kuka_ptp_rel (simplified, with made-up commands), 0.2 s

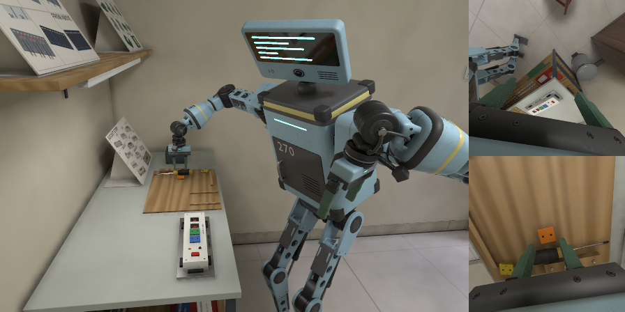R joints 67 96 -77 94 -87 60 -69, 312 -627 73, 0 0 -100, 92 -40 0, 45. L joints 10 94 34 119 116 -99 -44, 341 401 363, 5 -25 -97, 98 18 0, 110. Torso joints 463. Base. Camera 881 819 715, -49 -79 -35, -85 52 2

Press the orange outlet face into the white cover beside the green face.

R: PTP_REL {A1 -1.04, A2 -1.32, A3 -0.73, A4 -1.14, A5 -0.35, A6 -1.76, A7 0.12}
